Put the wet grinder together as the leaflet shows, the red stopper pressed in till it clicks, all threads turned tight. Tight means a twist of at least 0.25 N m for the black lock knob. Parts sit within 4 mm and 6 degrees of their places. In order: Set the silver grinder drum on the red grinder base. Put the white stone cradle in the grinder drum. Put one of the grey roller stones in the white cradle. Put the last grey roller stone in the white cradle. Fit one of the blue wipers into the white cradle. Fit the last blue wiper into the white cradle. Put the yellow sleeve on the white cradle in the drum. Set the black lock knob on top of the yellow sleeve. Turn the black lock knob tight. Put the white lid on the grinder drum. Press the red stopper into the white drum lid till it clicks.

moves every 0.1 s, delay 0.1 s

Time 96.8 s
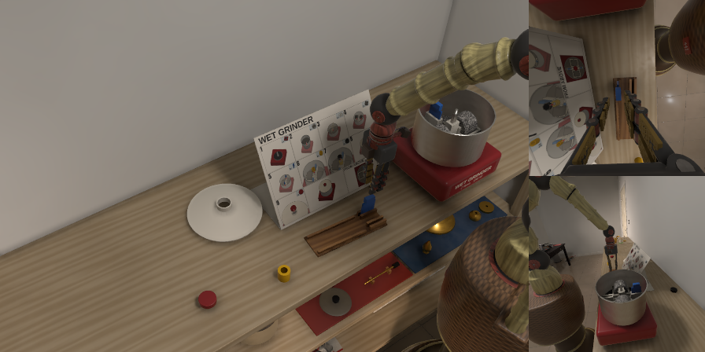C546 R580807529501600500548499412030e639664483

R501499500500500500500
hold
R501499500
hold
hold
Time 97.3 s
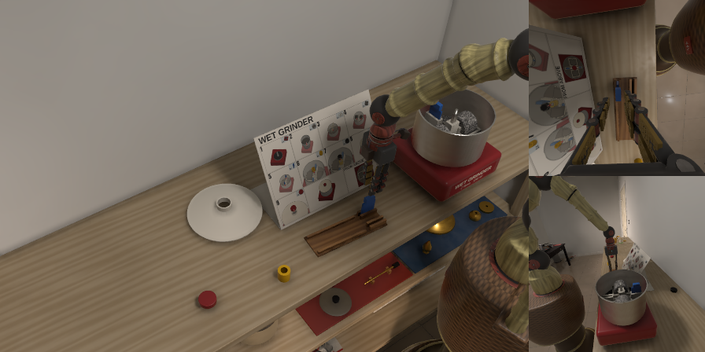C546 R580808528501600500548499412030e639665484

hold
R502498501
R503498502
hold
hold
hold
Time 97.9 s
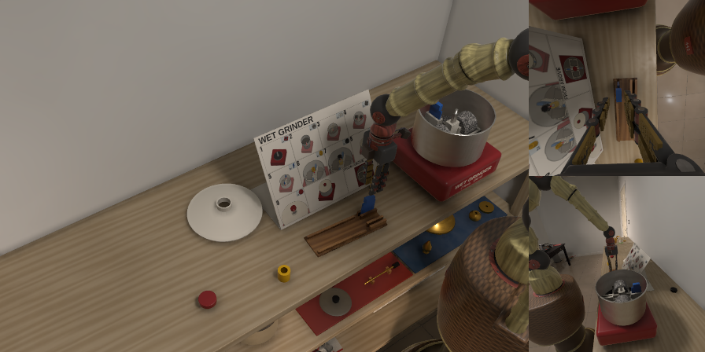C546 R580808529501600499548499412030e639665484

R502503499
R502508499
R502516498
R501522498
R502525498
R502523499500500500470
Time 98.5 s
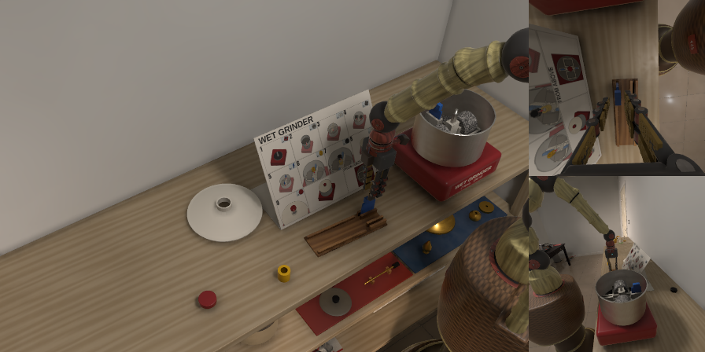C546 R580814528501600499548499412030e635667486

R502515499
R502509499
hold
hold
hold
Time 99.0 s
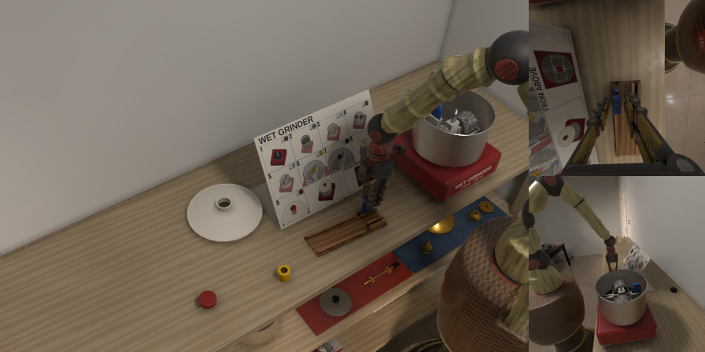C546 R581823528501600499548499412027e631671489

hold
hold
hold
hold
R502496500
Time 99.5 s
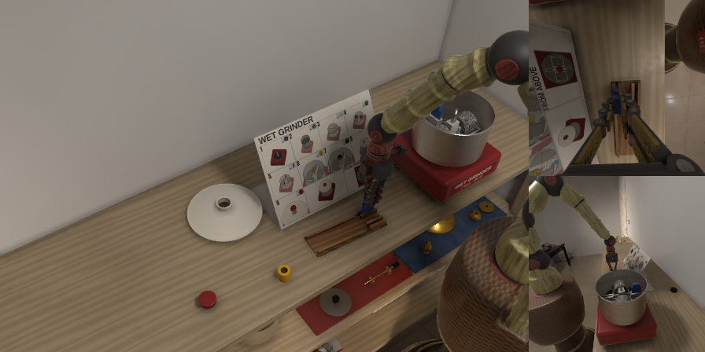C546 R580823528501600499548499412013e631671489

R502491500
R503483501501500501500
R504475502501501501500
R509466504501504502500
R515458507502507503500
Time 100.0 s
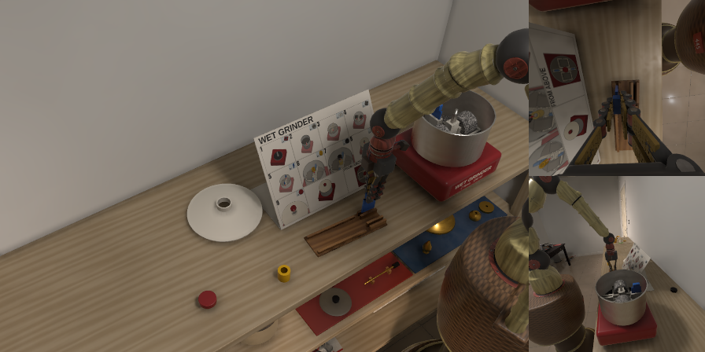C546 R581815529500600501547501412013e638666485

R521452510503511504500
R527449513504514505500
R532449516505516506500
R536450518506519507500
R538450519506520507500
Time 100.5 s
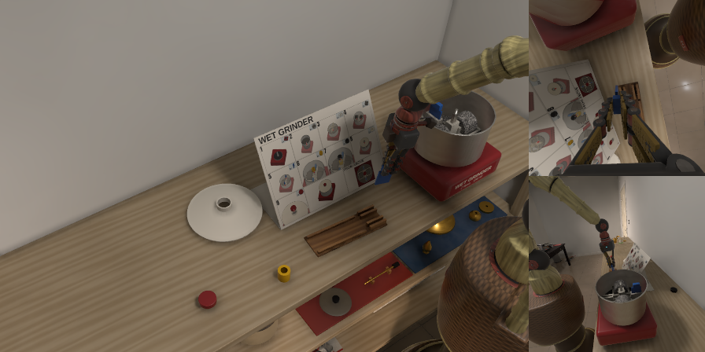C546 R593792534491599508527510404013e657658472

R539450519506521507500
R539452520506522506500
R540454520504522505500
R543460521501523503500
R546467522498526501500
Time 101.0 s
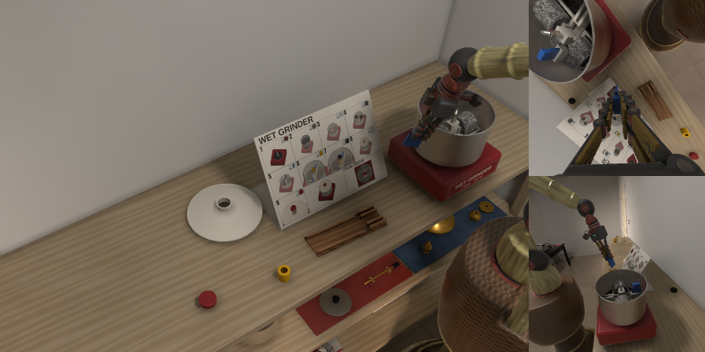C546 R613767544484596522487521403013e676654451

R549478524495528499500
R551489525492528498500
R552504524489528498500
R551516523487528497500
R546526520488525497500
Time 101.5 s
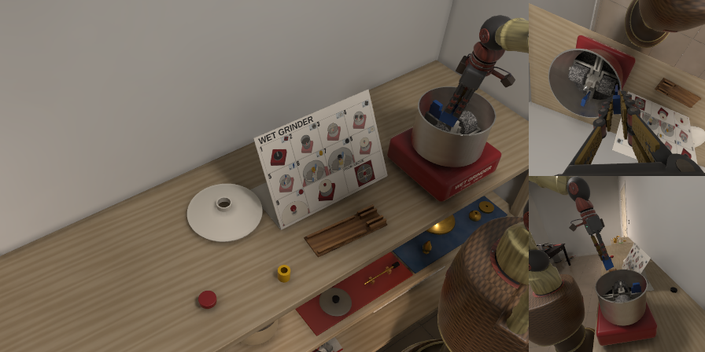C546 R638758555493598517443510419013e673653452

R539531517490521497500
R530531512493516498500
R522529508495511498500
R513523504498507498500
R507516501499504499500
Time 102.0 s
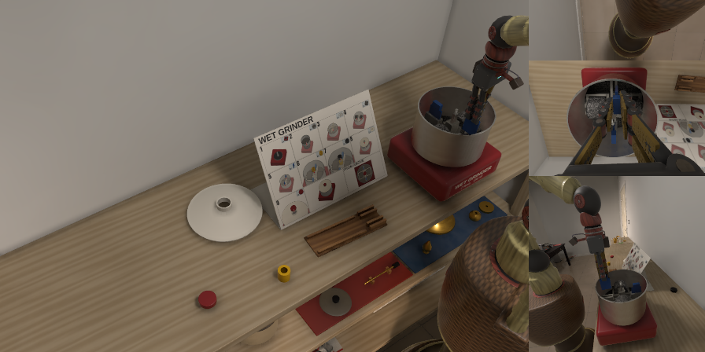C546 R656773564499600500418500442013e669654472

R503509499
R501505498
R500502499
hold
R500499499
